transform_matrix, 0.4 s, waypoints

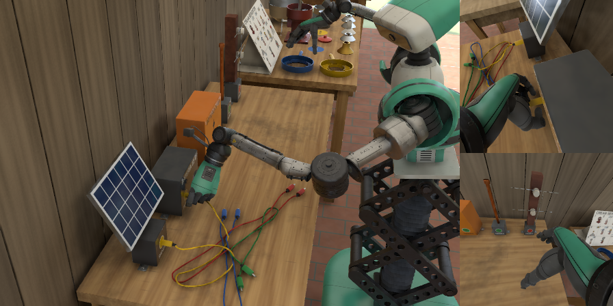R 425 -403 1083, 19 39 -90, 91 -42 0, 96, tips 15 -12 123, 21 106 124, 4 106 125, -13 107 122, -28 104 102. L 666 334 862, 44 -20 -88, 4 -97 24, 18, tips 16 -23 107, 17 -68 108, 6 -45 69, -10 -41 60, -21 -40 55. Base. Camera 278 1527 1807, 18 -83 -53, -98 -22 0
right matrix: 0.379 0.906 0.188 0.425 0.817 -0.423 0.391 -0.403 0.434 0.005 -0.901 1.083; gripper: 0.096; thumb: 0.015 -0.012 0.123; index: 0.021 0.106 0.124; middle: 0.004 0.106 0.125; ring: -0.013 0.107 0.122; little: -0.028 0.104 0.102
left matrix: 0.899 0.038 0.437 0.666 0.138 -0.970 -0.200 0.334 0.416 0.240 -0.877 0.862; gripper: 0.018; thumb: 0.016 -0.023 0.107; index: 0.017 -0.068 0.108; middle: 0.006 -0.045 0.069; ring: -0.010 -0.041 0.060; little: -0.021 -0.040 0.055
base: 0.000 0.000 0.000

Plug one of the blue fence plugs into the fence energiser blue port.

left matrix: 0.899 0.038 0.436 0.621 0.138 -0.970 -0.200 0.343 0.416 0.240 -0.877 0.901; gripper: 0.015; thumb: 0.017 -0.025 0.106; index: 0.017 -0.069 0.109; middle: 0.007 -0.044 0.073; ring: -0.010 -0.040 0.065; little: -0.022 -0.040 0.059
